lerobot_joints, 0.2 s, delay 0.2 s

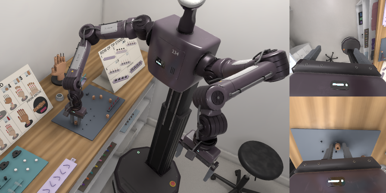R joints 56 54 -94 83 -55 -16 -91, 429 -317 867, 0 -1 -100, 44 -90 1, 30. L joints -21 137 18 92 -77 43 114, 472 412 1324, 0 0 -100, 0 -100 0, 110. Torso joints 919. Base. Camera 1032 569 2064, -60 -44 -66, -69 71 15
{"right_j1.pos": 55.7, "right_j2.pos": 53.9, "right_j3.pos": -93.5, "right_j4.pos": 83.1, "right_j5.pos": -55.5, "right_j6.pos": -16.1, "right_j7.pos": -91.0, "right_grip.pos": 28, "left_j1.pos": -21.0, "left_j2.pos": 137.3, "left_j3.pos": 18.3, "left_j4.pos": 91.8, "left_j5.pos": -76.9, "left_j6.pos": 43.0, "left_j7.pos": 113.8, "left_grip.pos": 100, "t1.pos": 919.0, "forward.pos": 0.0, "left.pos": 0.0, "turn_left.pos": 0.0}

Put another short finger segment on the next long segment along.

{"right_j1.pos": 55.7, "right_j2.pos": 53.9, "right_j3.pos": -93.5, "right_j4.pos": 83.1, "right_j5.pos": -55.5, "right_j6.pos": -16.1, "right_j7.pos": -90.9, "right_grip.pos": 0, "left_j1.pos": -21.1, "left_j2.pos": 137.4, "left_j3.pos": 18.3, "left_j4.pos": 91.7, "left_j5.pos": -76.9, "left_j6.pos": 43.0, "left_j7.pos": 113.8, "left_grip.pos": 100, "t1.pos": 919.0, "forward.pos": 0.0, "left.pos": 0.0, "turn_left.pos": 0.0}
